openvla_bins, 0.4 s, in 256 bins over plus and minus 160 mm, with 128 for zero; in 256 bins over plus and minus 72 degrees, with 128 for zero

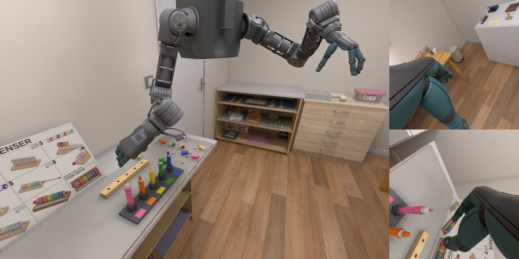R -228 105 599, -51 55 66, -54 39 -74, 21, tips 15 22 125, 15 71 125, 6 44 73, -10 40 66. L 540 -227 670, 1 90 43, -56 -35 75, 96, tips 15 12 123, 21 -106 124, 4 -106 125, -13 -107 122. Base. Camera 570, -1 -90 -43

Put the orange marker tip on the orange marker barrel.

113 108 157 96 153 92 55 128 128 128 128 128 128 128 128 128 128 128 128 128 128 128 128 128 128 255 128 128 128 128 128 128 128 128 128 128 128 128 128 128 128
